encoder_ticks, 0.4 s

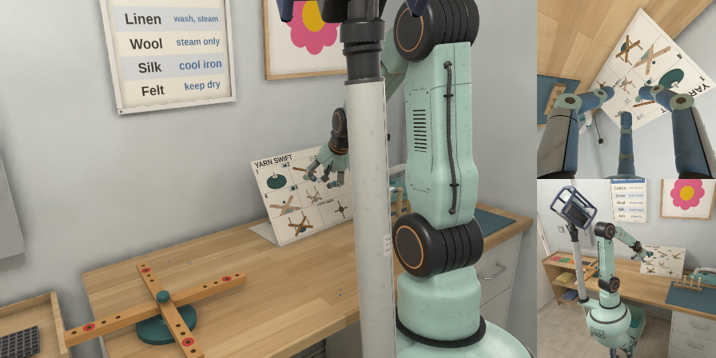R joints 15 -7 131 6 9 -27, 444 -119 250, 61 -17 -77, 79 18 59, 40, tips 0 -28 147, 24 14 146, -25 14 147. Torso joints 284. Base. Camera -417 596 618, 81 -49 -31, -53 -85 -4
2216,1969,3542,2113,2153,1746,40,0,-28,147,24,14,146,-25,14,147,284,0,0,2048

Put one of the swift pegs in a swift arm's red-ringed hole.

2370,2090,3379,2069,2317,1573,40,0,-28,147,24,14,147,-25,15,147,284,0,0,2048
